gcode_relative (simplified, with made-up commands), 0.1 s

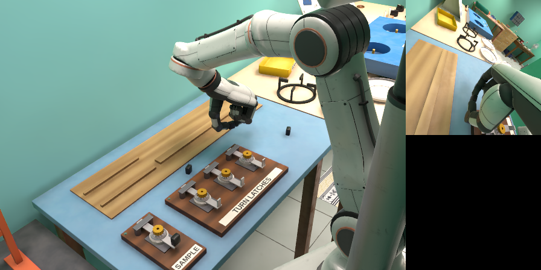R 594 -3 52, 0 0 -100, 0 -100 0, 5, tips 25 47 154, 26 83 156, 9 64 90, -14 60 80, -31 59 72. Base. Camera -288 490 736, 75 -34 -57, -44 -90 -4

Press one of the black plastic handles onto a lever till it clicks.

G91 G1 X-20.0 Y-0.3 Z7.0 A0.1 B0.0 C2.6 S0.0
